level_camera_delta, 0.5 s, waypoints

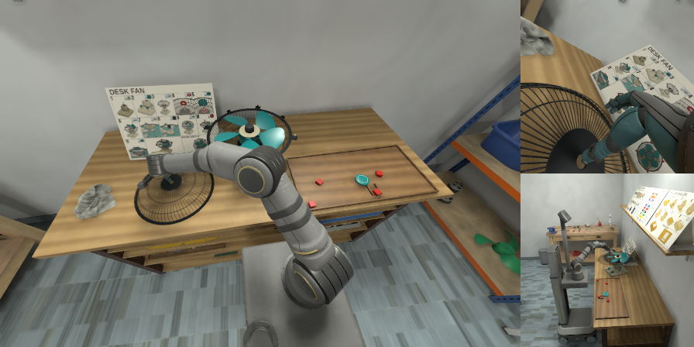R -377 536 420, -12 98 16, -61 -20 77, 76, tips 13 -5 105, 20 84 105, 5 84 105. Base. Head -9 53. Camera 606, 0 79 61, 100 0 0

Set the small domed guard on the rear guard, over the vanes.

R499519502500500500499t500501500i500499500m500500500
